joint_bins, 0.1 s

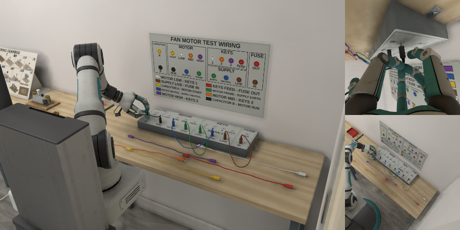R joints -40 50 83 -63 70 102, 660 233 99, 50 -66 -55, 66 -12 74, 0, tips 0 -6 134, 29 -9 147, 5 5 136, -6 4 137, -112 -36 130. Torso joints 604. Base. Camera -489 -626 814, 75 47 -46, 50 -86 -5

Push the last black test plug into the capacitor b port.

129 128 129 129 126 128 18 128 128 128 128 128 128 128 128 128 128 128 128 128 128 128 128 128 128 128
